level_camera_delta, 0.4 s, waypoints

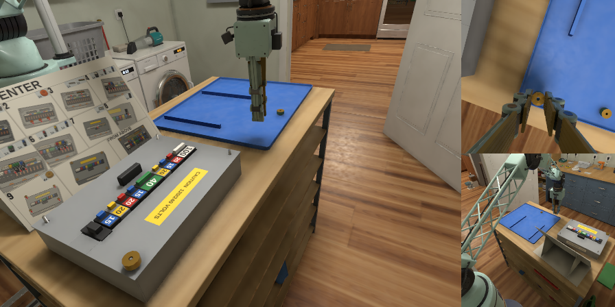R 53 328 708, 1 100 0, 28 0 96, 24. Base. Camera 1312, -5 55 83, 100 9 0

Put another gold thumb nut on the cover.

R461463422500442501476 B500500500
